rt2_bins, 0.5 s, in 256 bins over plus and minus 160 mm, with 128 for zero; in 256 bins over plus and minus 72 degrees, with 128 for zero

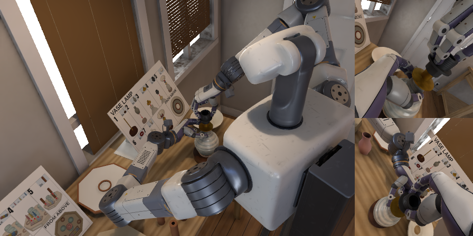R 448 -96 250, 0 0 -100, 67 75 0, 31, tips 13 23 124, 24 69 125, 6 69 125, -10 42 56, -22 42 51. L 453 -93 157, -60 -73 -31, -77 63 0, 36, tips 15 -20 124, 24 -69 125, 7 -73 125, -10 -42 56, -22 -42 51. Base. Camera -247 485 1066, 62 -40 -67, -61 -79 -9

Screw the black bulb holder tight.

0 130 127 128 128 128 30 213 128 128 128 128 128 128 128 128 128 128 128 128 128 128 128 128 128 128 128 128 128 200 128 131 130 129 126 129 128 127 129 128 127 128 128 128 128 128 128 128
